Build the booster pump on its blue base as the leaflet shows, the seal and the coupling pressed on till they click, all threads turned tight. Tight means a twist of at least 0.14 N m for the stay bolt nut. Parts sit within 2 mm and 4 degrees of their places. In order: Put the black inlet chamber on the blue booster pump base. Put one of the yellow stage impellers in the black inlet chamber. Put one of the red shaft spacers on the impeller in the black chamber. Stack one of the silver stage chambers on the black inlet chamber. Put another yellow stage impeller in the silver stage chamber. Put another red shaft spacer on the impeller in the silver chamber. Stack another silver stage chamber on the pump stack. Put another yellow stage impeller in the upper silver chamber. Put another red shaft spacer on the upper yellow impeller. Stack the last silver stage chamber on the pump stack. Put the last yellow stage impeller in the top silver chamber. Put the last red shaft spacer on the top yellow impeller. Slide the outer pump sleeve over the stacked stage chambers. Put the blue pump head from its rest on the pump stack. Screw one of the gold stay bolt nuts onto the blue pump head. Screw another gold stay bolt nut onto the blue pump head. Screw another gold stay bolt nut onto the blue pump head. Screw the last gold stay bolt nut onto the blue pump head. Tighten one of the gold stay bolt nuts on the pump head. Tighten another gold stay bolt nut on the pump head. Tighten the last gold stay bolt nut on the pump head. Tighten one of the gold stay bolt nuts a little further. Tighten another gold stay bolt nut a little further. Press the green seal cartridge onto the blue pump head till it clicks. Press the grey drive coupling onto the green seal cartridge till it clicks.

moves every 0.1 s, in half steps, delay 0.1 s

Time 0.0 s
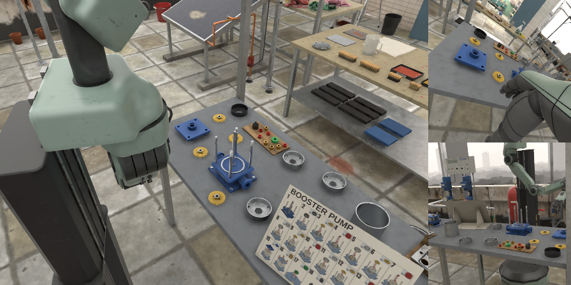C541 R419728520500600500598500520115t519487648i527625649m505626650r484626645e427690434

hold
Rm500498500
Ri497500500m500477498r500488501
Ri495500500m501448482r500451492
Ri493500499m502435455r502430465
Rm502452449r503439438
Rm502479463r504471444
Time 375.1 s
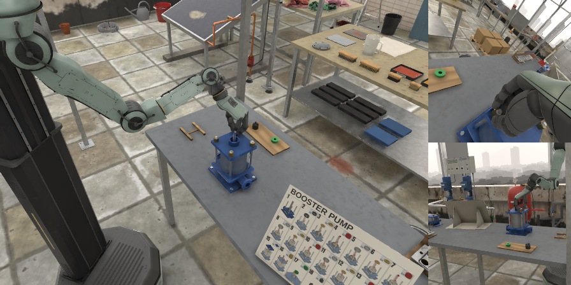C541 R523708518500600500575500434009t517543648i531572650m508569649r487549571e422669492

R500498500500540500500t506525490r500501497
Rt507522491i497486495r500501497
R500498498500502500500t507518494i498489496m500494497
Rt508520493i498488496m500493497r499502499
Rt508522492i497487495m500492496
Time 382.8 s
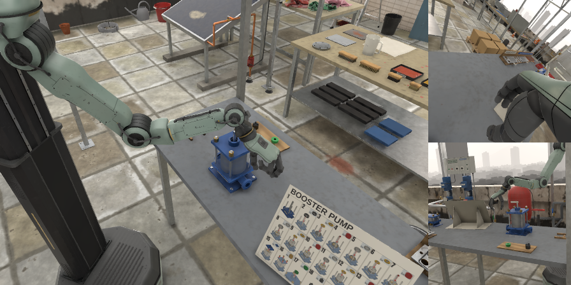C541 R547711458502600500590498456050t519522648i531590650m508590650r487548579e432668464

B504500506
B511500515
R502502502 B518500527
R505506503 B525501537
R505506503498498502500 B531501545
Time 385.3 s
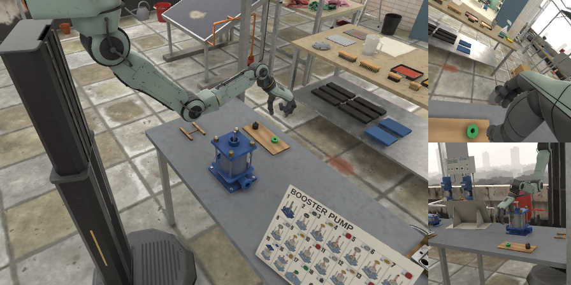C541 R576716555501600500600499508050t519522648i531590650m508591650r487548579e473669502

R502598502500502500500
R502590502
R502570502500502498500
R500538500
hold
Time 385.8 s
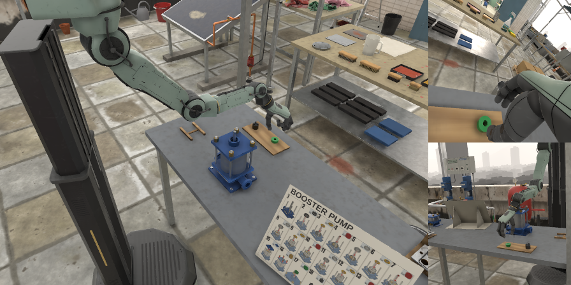C541 R577738556501600500600499506050t519522648i531590650m508591650r487548579e475667503

hold
hold
R500530498
R499556494
R501560494
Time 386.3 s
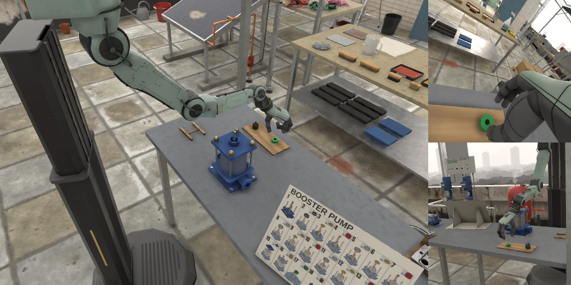C541 R576745555501600500600499506050t519522648i531590650m508591650r487548579e475667503

R502550498
R500538498
R498524498
hold
hold
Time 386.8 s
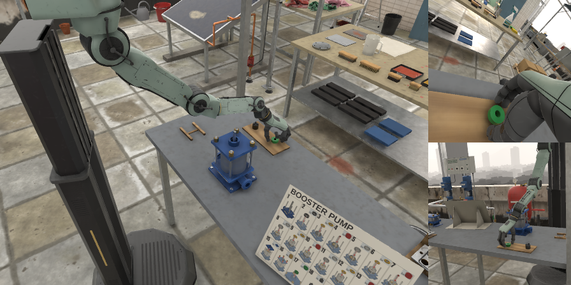C541 R577753555502600500600498506050t519522648i531590650m508591650r487548579e479663505

R500500500
Rt500502500i500497500m500498500
Rt500506500i500493500m500495500
Rt500509500i500490500m500491500
Rt500511500i500494500m500490500
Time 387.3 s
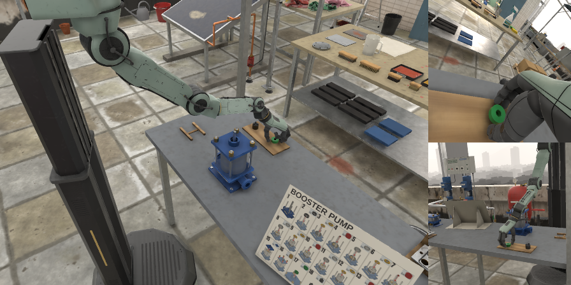C541 R577754555502600500600498506036t519528648i531582650m508584650r487548579e479663505

Rt500503500i500494500m500495500
Rt500498500i500498500
Rt500504499i499495499m500497499r500500499
Rt501513497i499493498m500494498r500500497
Rt502518496i499492498m500493497r500500496
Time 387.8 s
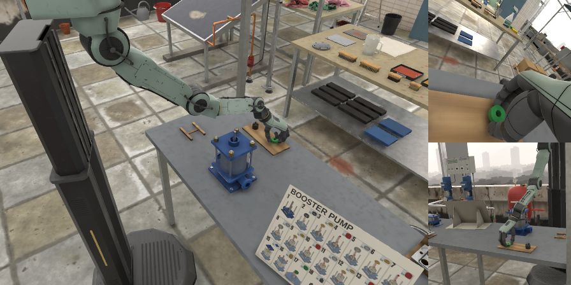C541 R577754555502600500600498506031t519530648i531579650m508580650r487548578e479663505

Ri499492498m500493497
Rt502517496i499490497m500492497r500500497
Rt502517496r500500497
Rr500500497
R500496500r500501497
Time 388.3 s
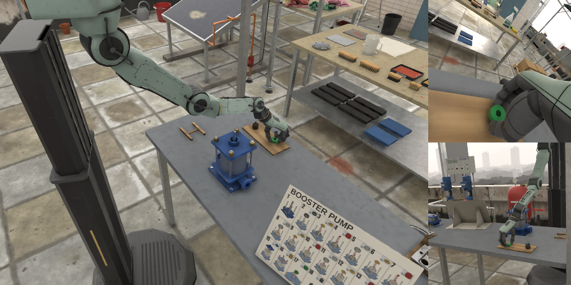C541 R577754555502600500600498506029t519531648i531578650m508579649r487548573e479663505

R500474500500498500500r500501497
R497450497500496500500
R487446488500492500500r500501497
R477456478500490500500
R474462473500490500500
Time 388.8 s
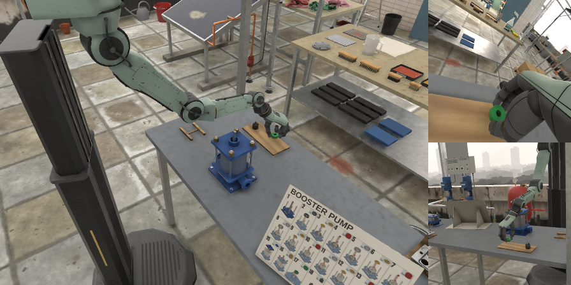C541 R574743552502600500599498511029t519531648i531578650m508579649r487550569e471671499

R471458471500490500500r499502499
R466454466500490502500
R461450461500490502500
R456444456500492500500
R453440451500492500500
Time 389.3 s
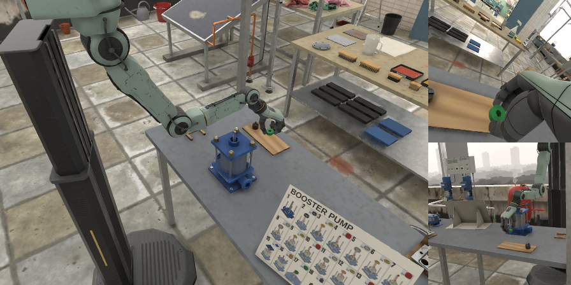C541 R564729542503600501598497520029t519531648i531578650m508579649r486552568e459681489

R448438448498492502500
R446436446498492502500
R447434444498490502500
R446434446498488502500
R446434446500488502500
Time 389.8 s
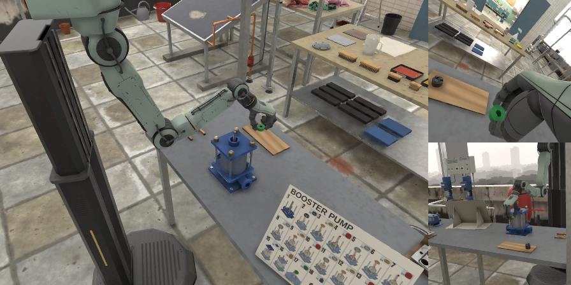C541 R547709526503600501595497531029t519531648i531578650m508579649r486552568e447687480

R446436446500488502500t503518496
R447436444498488502500
R447436444498490502500
R443438445498490502500
R443440443498488502500
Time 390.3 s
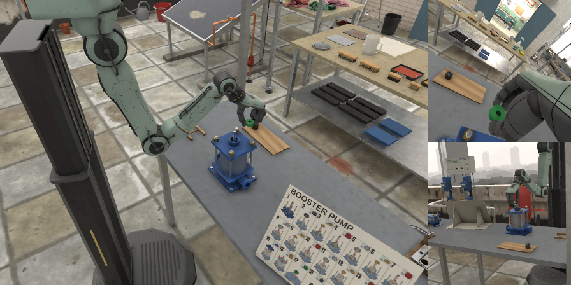C541 R533693512503600501592497540029t520531649i531579650m508579649r486552568e441689474

R440452439499484504500
R438466438499480504500
R453492451498482502500
R476524472500484502500
R492530490500490502500
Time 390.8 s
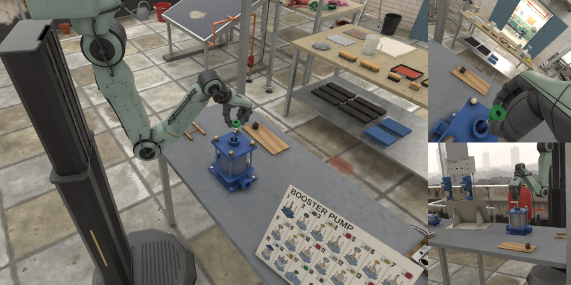C541 R519688499502600502584497554029t520531649i531579650m508579649r486552568e434690469

R500516498
R502504500
hold
hold
hold
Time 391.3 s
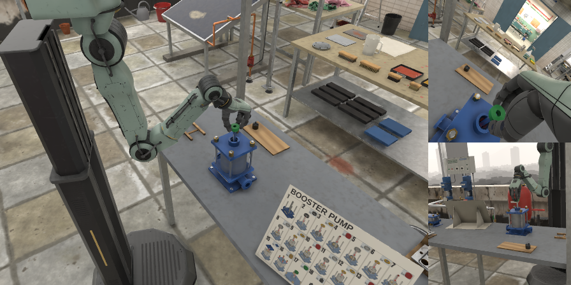C541 R519690498502600501583498555029t520531649i531579650m508579649r486552568e433690469

R500510502498500500500
R498518502
R498518502
R500516500
hold
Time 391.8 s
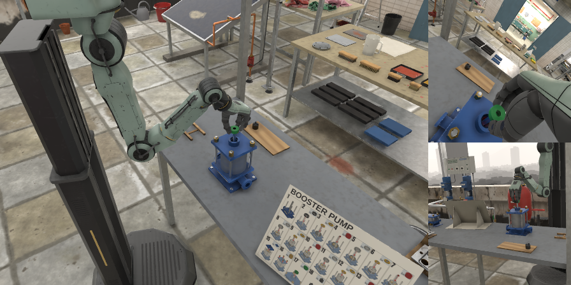C541 R519693499501600500583499555029t520531649i531579650m508579649r486552568e430691469

hold
hold
R498524500
R498548498
R498544498
